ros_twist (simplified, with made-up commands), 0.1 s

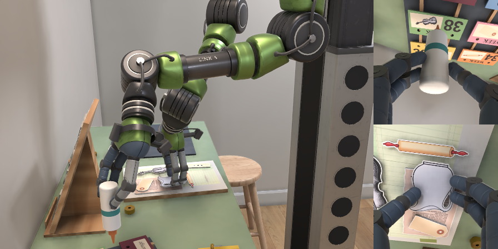R 343 41 39, 0 0 -100, -25 97 0, 36, tips 0 -27 145, 12 26 147, -12 25 147. L 493 367 173, 41 14 -90, -33 94 0, 25, tips 0 22 145, 12 -19 147, -12 -21 146. Base. Camera 447 1049 540, -13 -93 -33, -99 15 -2

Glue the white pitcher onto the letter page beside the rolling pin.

right_twist: {linear: {x: 0.000, y: 0.001, z: -0.004}, angular: {x: 0.00, y: 0.00, z: 0.00}}
right_gripper: {position: 0.021}
right_thumb: {thumb_x: 0.000, thumb_y: 0.000, thumb_z: 0.000}
right_index: {index_x: 0.000, index_y: 0.000, index_z: 0.000}
right_middle: {middle_x: 0.000, middle_y: 0.000, middle_z: 0.000}
left_twist: {linear: {x: 0.000, y: 0.000, z: 0.000}, angular: {x: 0.00, y: 0.00, z: 0.00}}
left_gripper: {position: 0.010}
left_thumb: {thumb_x: 0.000, thumb_y: 0.000, thumb_z: 0.000}
left_index: {index_x: 0.000, index_y: 0.000, index_z: 0.000}
left_middle: {middle_x: 0.000, middle_y: 0.000, middle_z: 0.000}
cmd_vel: {linear: {x: 0.000, y: 0.000}, angular: {z: 0.00}}
